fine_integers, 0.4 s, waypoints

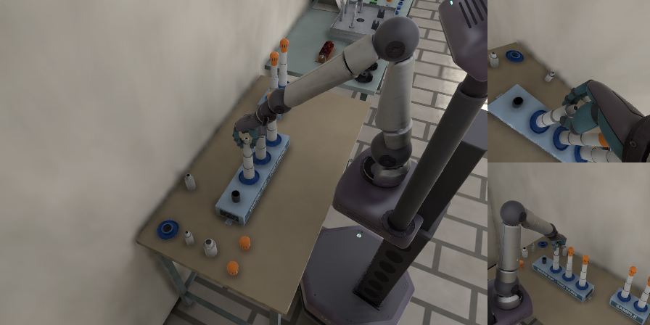R 480 180 1006, 0 1 -100, 94 35 1, 19, tips 15 27 124, 24 61 125, 7 62 125, -10 43 55, -22 42 50. Base. Camera -74 784 1884, 44 -47 -77, -77 -64 -6
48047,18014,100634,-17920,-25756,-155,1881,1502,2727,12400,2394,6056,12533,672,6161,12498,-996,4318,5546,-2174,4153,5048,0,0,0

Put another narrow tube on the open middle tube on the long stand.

48079,18074,99740,-17914,-25768,-170,330,1888,5764,11248,2139,4465,11912,499,4775,11874,-1009,4347,5524,-2104,4071,5103,-11,-12,0
